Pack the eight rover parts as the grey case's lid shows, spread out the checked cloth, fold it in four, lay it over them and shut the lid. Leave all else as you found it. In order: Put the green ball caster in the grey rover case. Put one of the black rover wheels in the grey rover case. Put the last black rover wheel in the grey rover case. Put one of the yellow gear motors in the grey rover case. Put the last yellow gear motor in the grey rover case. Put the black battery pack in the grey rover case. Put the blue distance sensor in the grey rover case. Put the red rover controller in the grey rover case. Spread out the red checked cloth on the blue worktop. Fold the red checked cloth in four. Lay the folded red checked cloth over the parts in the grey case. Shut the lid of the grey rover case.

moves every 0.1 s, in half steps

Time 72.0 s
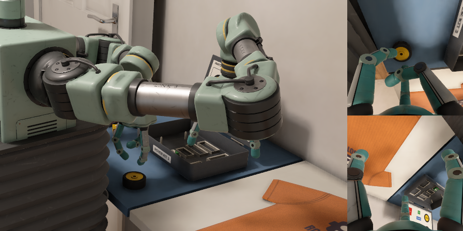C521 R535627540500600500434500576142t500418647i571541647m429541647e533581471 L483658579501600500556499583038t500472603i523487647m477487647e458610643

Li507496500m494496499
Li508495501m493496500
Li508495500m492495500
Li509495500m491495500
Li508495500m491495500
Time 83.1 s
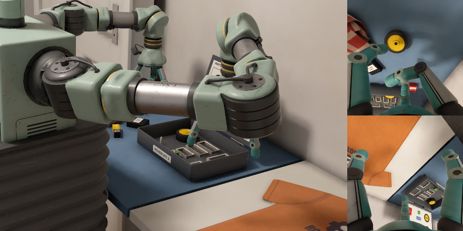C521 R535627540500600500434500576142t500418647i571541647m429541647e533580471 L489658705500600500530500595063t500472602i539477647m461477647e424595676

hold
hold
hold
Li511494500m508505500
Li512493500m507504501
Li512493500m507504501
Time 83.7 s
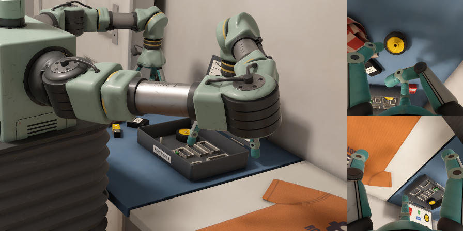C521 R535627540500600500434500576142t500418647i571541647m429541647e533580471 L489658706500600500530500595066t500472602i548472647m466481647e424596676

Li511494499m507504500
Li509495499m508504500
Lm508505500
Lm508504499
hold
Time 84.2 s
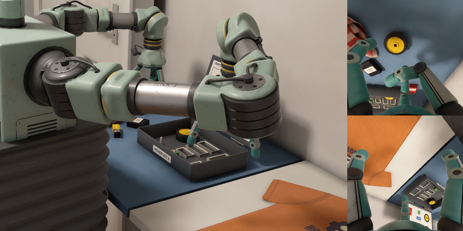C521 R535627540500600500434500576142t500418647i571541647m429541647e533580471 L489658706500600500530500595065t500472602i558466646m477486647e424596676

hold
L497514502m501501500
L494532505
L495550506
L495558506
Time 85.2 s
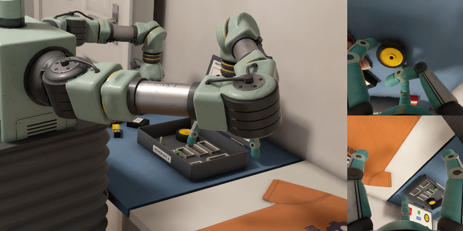C521 R535627540500600500434500576142t500418647i571541647m429541647e533580471 L488671707500600500530500595064t500472602i558466646m478488647e426603675

hold
hold
Li491505501m505503500
Li488507501
Li488507501
Li488507500
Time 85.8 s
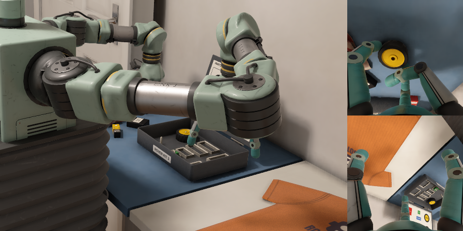C521 R535627540500600500434500576142t500418647i571541647m429541647e533580471 L488671707500600500530500595055t500472602i549472647m481490647e425603675

Li488507500m504501499
Li488507500m507500499
Li487506499m510499497
Li487505499m514498496
Lm516498495
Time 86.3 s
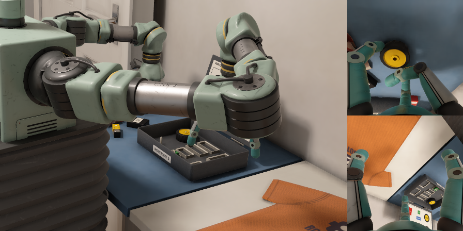C521 R535627540500600500434500576142t500418647i571541647m429541647e533580471 L488671707500600500530500595053t500472602i547475647m480491648e425603675

hold
hold
hold
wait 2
L497484500
L497468500
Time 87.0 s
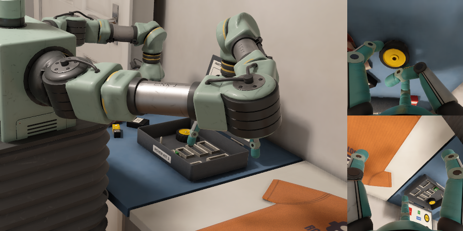C521 R535627540500600500434500576142t500418647i571541647m429541647e533580471 L488670707500600500530500595053t500472602i548475647m481491648e425603675

L497442500
L496424498
L496434498
hold
L496480498
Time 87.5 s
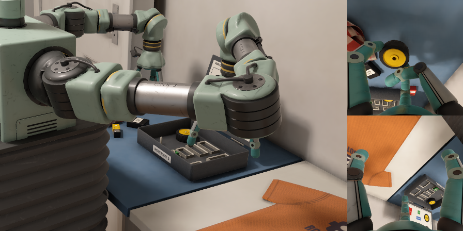C521 R535627540500600500434500576142t500418647i571541647m429541647e533580471 L488660707500600500530500595053t500472602i548475647m481491648e424597676

hold
hold
hold
L498476497
L498456491
L506448461500502500500
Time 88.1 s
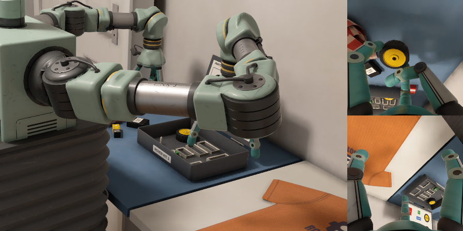C521 R535627540500600500434500576142t500418647i571541647m429541647e533580471 L488658707500600500530500595053t500472603i548475647m481491648e424595676

Re502500503 L514454428500504500500e492486503
L522468395500506500500
L526478374500506500500
L531484363500508500500
L530488356498508501500
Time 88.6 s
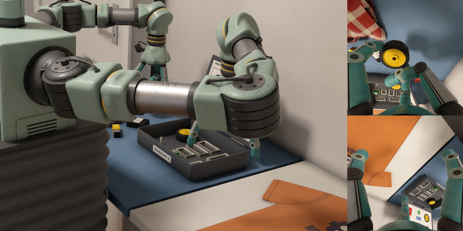C521 R535627540500600500434500576142t500418647i571541647m429541647e533580471 L492652689500600501533499594053t500472602i548475647m481491648e422593677

L530492356499508498500
L530494356499508498500
L529498357499508498500
L530502356498508501500
L532504357498508501500
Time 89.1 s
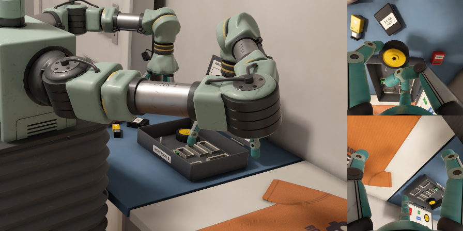C521 R535627540500600500434500576142t500418647i571541647m429541647e533580471 L498651663501600501538499593053t500472602i548475647m481491648e428594674

L530506359498508501500
L528512370
L523520383499506498500
L515534419
L507542452
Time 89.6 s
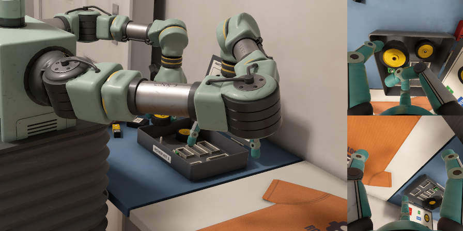C521 R535627540500600500434500576142t500418647i571541647m429541647e533580471 L504654639500600500542500591053t500472602i548475647m481491648e439597666

L501536482
hold
hold
hold
hold
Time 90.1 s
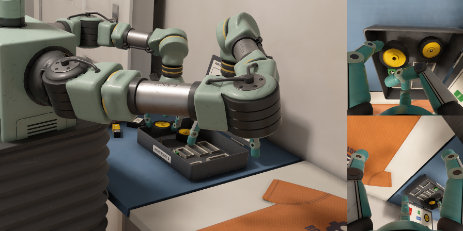C521 R535627540500600500434500575142t500418647i571541647m429541647e533580471 L504659637501600500542500591053t500472602i548475647m481491648e440601665

hold
L497512500
L497526500
L497538500
L497542500
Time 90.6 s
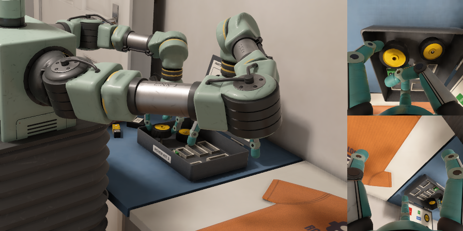C521 R535627540500600500434500576142t500418647i571541647m429541647e533580471 L504662637500600500542500591053t500472602i548475647m481491648e439603665

L497542500e500538493
L497536500
L496526498
hold
L497504500
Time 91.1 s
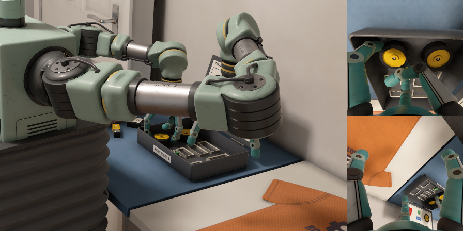C521 R535627540500600500434500576142t500418647i571541647m429541647e533580471 L504669636500600500542500591053t500472602i548475647m481491648e439608664

hold
hold
hold
Li504497500m493496500
Li507496500m495497499
Li509495500m495497499
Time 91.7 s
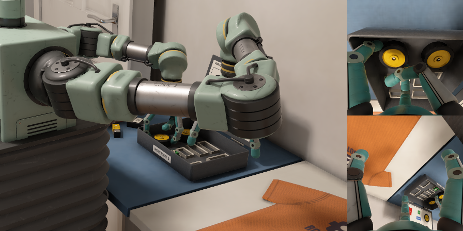C521 R535627540500600500434500576142t500418647i571541647m429541647e533580471 L504669637501600500542500591057t500472603i550473647m478489647e439608664

Li506497500m494496500
Li499500499m496497500
Li495501499m498498500
hold
hold
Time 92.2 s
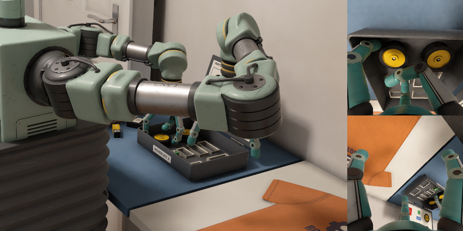C521 R535627540500600500434500576142t500418647i571541647m429541647e533580471 L504669636500600500542500591062t500472602i551471646m474485647e439608664

Li499500500
hold
L497498500
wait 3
L497474500
L494448502
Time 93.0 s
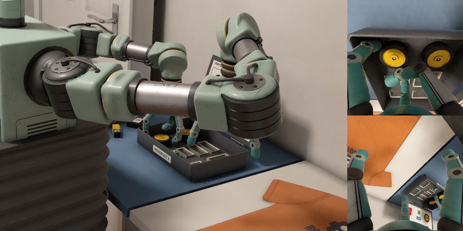C521 R535627540500600500434500576142t500418647i571541647m429541647e533580471 L504668636500600500542500591062t500472603i551471646m474485647e439608664

L479420508503500500500
L457408519504498499500
L423422534507498500500
L392446549510498500500
L371468561511496502500
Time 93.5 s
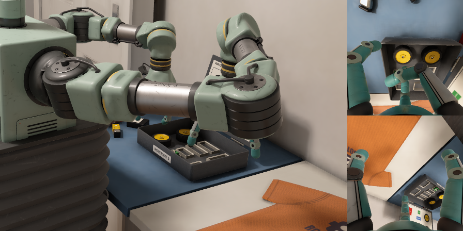C521 R535627540500600500434500576142t500418647i571541647m429541647e533580471 L494655642501600504541496591062t500472602i551471646m474485647e433599671

L361482565511496502500
L357486566511496502500
L357490566511496502500
L354494565513496501500
L355498567513496501500
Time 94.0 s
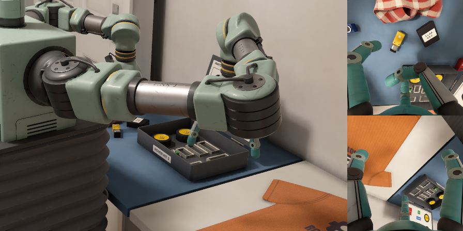C521 R535627540500600500434500576142t500418647i571541647m429541647e533580471 L468653655501599512539489591062t500472602i551471646m474485647e409595682

L355502567513496501500
L357504566513496501500
L360504563511496502500
L371506558511496502500
L400518544508498501500
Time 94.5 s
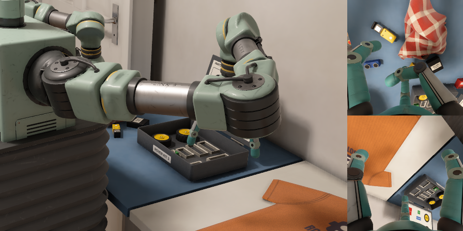C521 R535626540500600500434500576142t500418647i571541647m429541647e533580471 L442654667500598519537482591062t500472602i551471646m474485647e382594686

L436532527
L467530512
L486520505
L494508502
hold
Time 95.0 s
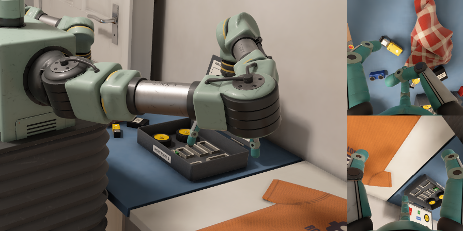C521 R535627540500600500434500576142t500418647i571541647m429541647e533580471 L437658670500598521537481591062t500472602i551471646m474485647e373596686

hold
hold
Li506496500m507504500
Li504498501m505503501
Li503498501m505503501
Li503498501m506503501
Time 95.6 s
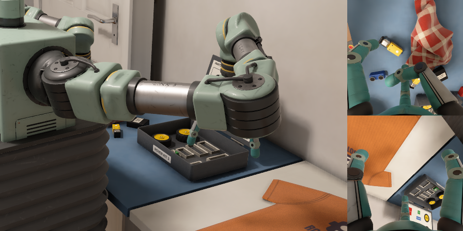C521 R535627540500600500434500576142t500418647i571541647m429541647e533580471 L437658670500598521537481591061t500472602i555468647m478488648e372596686

Li503498501m507503500
Li504498500m507504499
Li504498500m506504498
Li504498500
Li504498500
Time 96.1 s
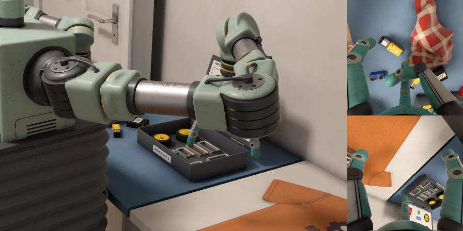C521 R535627540500600500434500576142t500418647i571541647m429541647e533580471 L437658670500598521537481591059t500472602i561465648m487493646e372596686

Li504498500
Li504498500m501500500
Li504498499
Li504497499
Li504497499
L499500498
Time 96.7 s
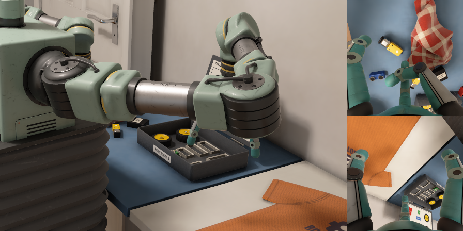C521 R535627540500600500434500576142t500418647i571541647m429541647e533580471 L437658670500598521537481591064t500472602i568461647m488493646e372596686

L499516498
L500532497
L502550499500498500500
L502558499
L502556499
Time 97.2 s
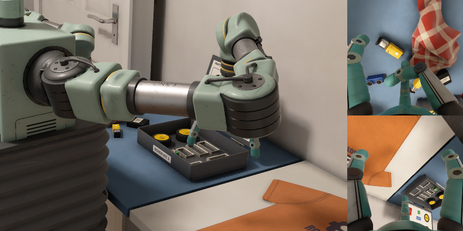C521 R535627540500600500434500576142t500418647i571541647m429541647e533580471 L437664670500598521536481591065t500472602i569460646m488493646e373599686

L499548498
L499532498502500499500
hold
hold
hold
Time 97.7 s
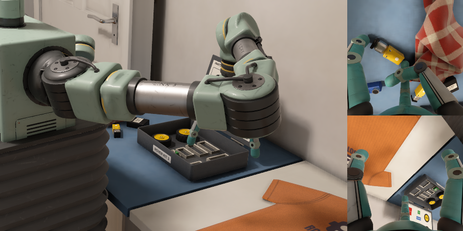C521 R535627540500600500434500576142t500418647i571541647m429541647e533580471 L437671670500598521536480591065t500472602i569460646m488493646e374603686

hold
Li498501500m503502500
Li496503501
Li496503501
Li495503501
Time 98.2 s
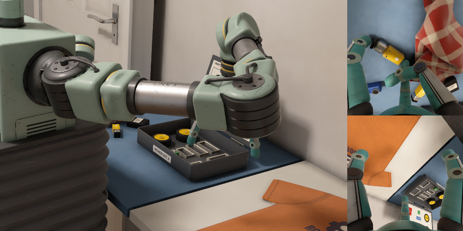C521 R535627540500600500434500576142t500418647i571541647m429541647e533580471 L437671670500598521536480591060t500472602i566462647m491495646e374603686

hold
Li496502500
Li496502500
Li496502500m501500500
Li495503500
